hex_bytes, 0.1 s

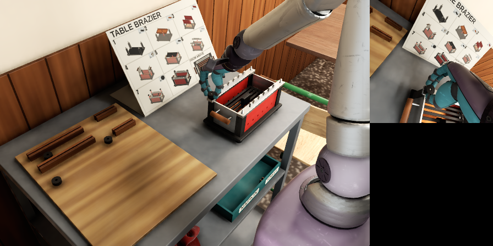R 79 608 847, 0 100 -1, -60 1 80, 16, tips 11 30 124, 23 60 125, 6 63 125, -10 41 57, -22 41 52. Base. Camera 738, 0 65 76, 100 0 0

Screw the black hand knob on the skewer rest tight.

8048037FB7FF7FF86FFC7800800800800800800800800800800800800800800800800800800
